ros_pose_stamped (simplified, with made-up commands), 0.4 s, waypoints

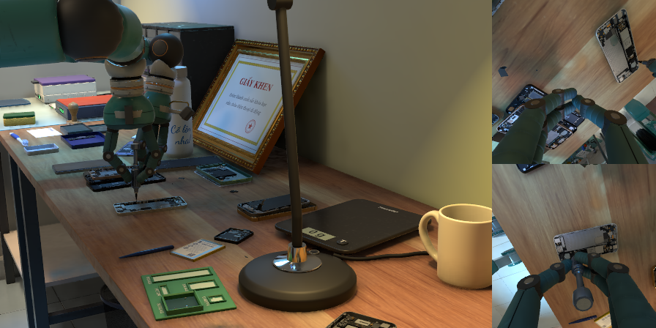R 516 -82 71, 0 0 -100, 96 -29 0, 4, tips 0 -10 145, 12 9 146, -12 13 145. L 580 46 54, -29 -12 -95, -70 -65 29, 0, tips 0 6 145, 12 -4 146, -12 -3 146. Base. Camera 172 -1256 391, 43 87 -25, 90 -45 -2
right_pose: {position: {x: 0.5158, y: -0.0821, z: 0.0712}, orientation: {x: 0.803, y: 0.596, z: 0.000, w: 0.001}}
right_gripper: {position: 0.0036}
right_thumb: {thumb_x: 0.0000, thumb_y: -0.0098, thumb_z: 0.1451}
right_index: {index_x: 0.0115, index_y: 0.0089, index_z: 0.1457}
right_middle: {middle_x: -0.0115, middle_y: 0.0129, middle_z: 0.1454}
left_pose: {position: {x: 0.5803, y: 0.0456, z: 0.0544}, orientation: {x: 0.903, y: -0.400, z: -0.109, w: 0.112}}
left_gripper: {position: 0.0000}
left_thumb: {thumb_x: 0.0000, thumb_y: 0.0057, thumb_z: 0.1451}
left_index: {index_x: 0.0115, index_y: -0.0039, index_z: 0.1462}
left_middle: {middle_x: -0.0115, middle_y: -0.0032, middle_z: 0.1463}
base: {forward: 0.0000, left: 0.0000, turn_left: 0.000}

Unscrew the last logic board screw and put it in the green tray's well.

right_pose: {position: {x: 0.5157, y: -0.0823, z: 0.0712}, orientation: {x: 0.802, y: 0.597, z: 0.000, w: 0.001}}
right_gripper: {position: 0.0000}
right_thumb: {thumb_x: 0.0000, thumb_y: 0.0035, thumb_z: 0.1388}
right_index: {index_x: 0.0115, index_y: 0.0036, index_z: 0.1436}
right_middle: {middle_x: -0.0115, middle_y: -0.0051, middle_z: 0.1374}
left_pose: {position: {x: 0.5803, y: 0.0456, z: 0.0545}, orientation: {x: 0.903, y: -0.400, z: -0.109, w: 0.112}}
left_thumb: {thumb_x: 0.0000, thumb_y: 0.0039, thumb_z: 0.1444}
left_index: {index_x: 0.0115, index_y: -0.0024, index_z: 0.1454}
left_middle: {middle_x: -0.0115, middle_y: -0.0016, middle_z: 0.1459}
base: {forward: 0.0002, left: 0.0000, turn_left: 0.000}
